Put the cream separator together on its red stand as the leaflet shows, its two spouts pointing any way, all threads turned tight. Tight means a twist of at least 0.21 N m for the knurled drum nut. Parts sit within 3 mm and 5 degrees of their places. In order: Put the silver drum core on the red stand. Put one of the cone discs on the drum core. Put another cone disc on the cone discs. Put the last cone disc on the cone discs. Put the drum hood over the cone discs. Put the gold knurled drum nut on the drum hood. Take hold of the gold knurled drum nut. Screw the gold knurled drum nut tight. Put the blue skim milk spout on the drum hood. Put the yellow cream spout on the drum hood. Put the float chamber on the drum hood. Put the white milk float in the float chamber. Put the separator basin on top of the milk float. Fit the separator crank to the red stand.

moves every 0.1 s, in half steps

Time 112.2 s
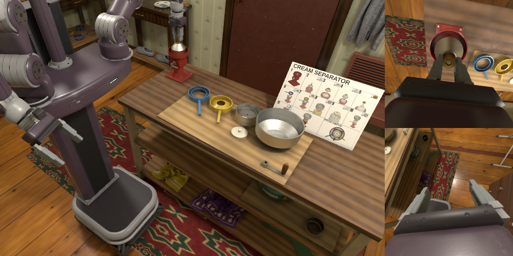C542 R410658391567572484478499402094e372547408 L478672627501600500578500437030e456577578

L503504503498526501500
L503504503500570503500
L503504503501602502500
L503504503501612502500
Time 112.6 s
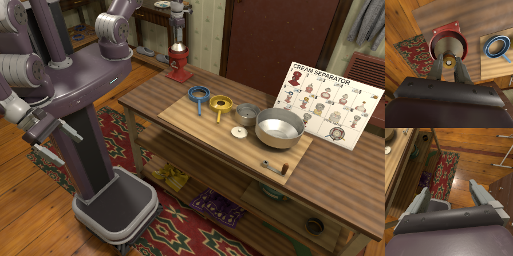C542 R410658391567572484478499402094e372547408 L478672627500600500535500406030e456577578

L503504503501614502500
L504504505501614502500
L504504505501612502500
L504504505503614500500
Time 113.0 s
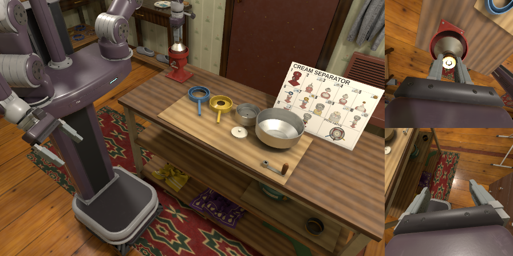C542 R410658391567572484478499402094e372547408 L478672627499600499454499411030e456577578

L504504505503614500500
L504504505501614502500
L504504505501614502500
L504504505500614500500
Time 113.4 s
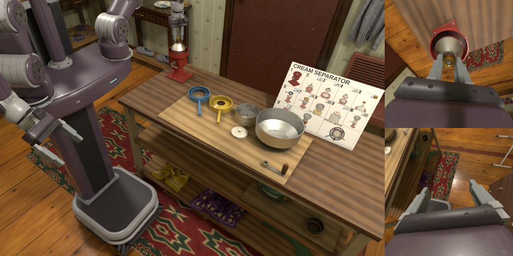C542 R410658391567572484478499402094e372547408 L478672627499600500404499474030e457577578

L504504505500614500500
L504504505503616500500
L504504505503614500500
L504504505501614502500
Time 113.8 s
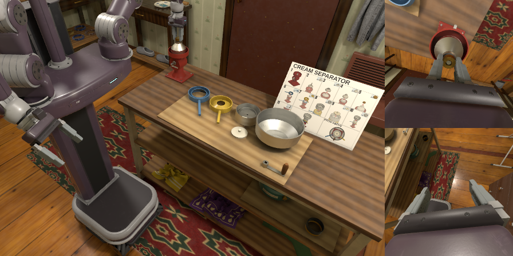C542 R410658391567572484478499402094e372547408 L478672627500600500416500554030e456577578

L504504505501614502500
L504504505501614502500
L504504505501616502500
L504504505503616500500
